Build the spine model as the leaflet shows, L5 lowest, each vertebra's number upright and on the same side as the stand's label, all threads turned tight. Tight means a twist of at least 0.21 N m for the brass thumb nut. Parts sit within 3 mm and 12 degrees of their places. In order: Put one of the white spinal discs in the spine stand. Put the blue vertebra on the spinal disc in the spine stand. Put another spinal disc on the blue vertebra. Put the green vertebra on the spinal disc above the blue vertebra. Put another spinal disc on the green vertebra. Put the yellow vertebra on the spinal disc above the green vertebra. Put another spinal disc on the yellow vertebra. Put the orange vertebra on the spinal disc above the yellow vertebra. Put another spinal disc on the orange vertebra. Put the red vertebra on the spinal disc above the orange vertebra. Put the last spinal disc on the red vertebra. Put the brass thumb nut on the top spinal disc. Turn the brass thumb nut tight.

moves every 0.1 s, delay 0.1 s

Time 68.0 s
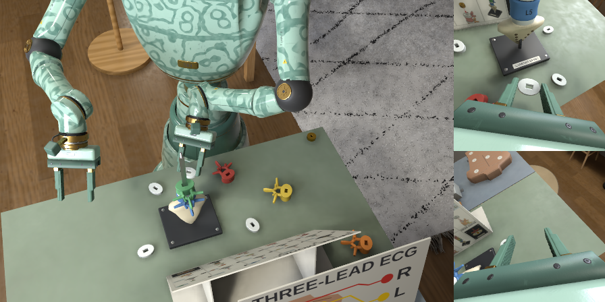C553 R408754404497577436400500505061e375723502 L470789449481574435404500528045e539716456

L501443488500487500500e502489493
L501441486499485500500e498492495
L501441484499484500500e494492495
L501442482499484499500e489490494
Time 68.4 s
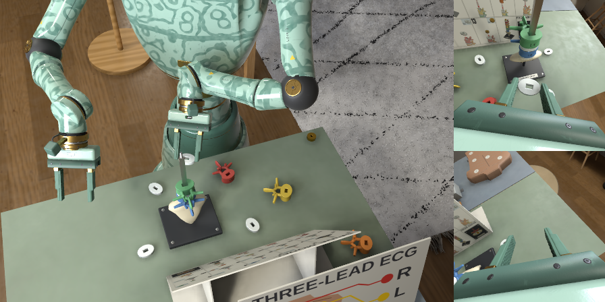C553 R408754404497577436400500505061e375723502 L471763443493574433400499509045e540710452

L501442481500484499500e484473485
L501442480499484500500e478440474
L502442479499484500500e477412472
L504442476500484500500e482408482
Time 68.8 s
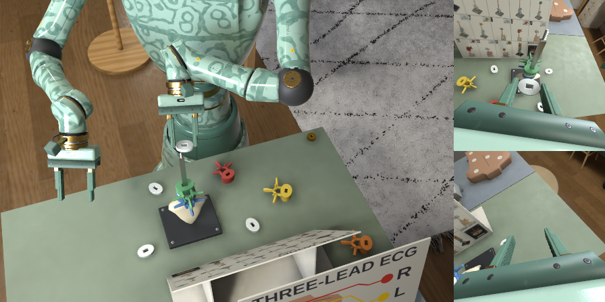C553 R408754404497577436400500505061e375723502 L471742436506574433400500490044e534698446

L504447473501485500500e491431493
L503464468500489500500
L502483465500494500500
L501498468
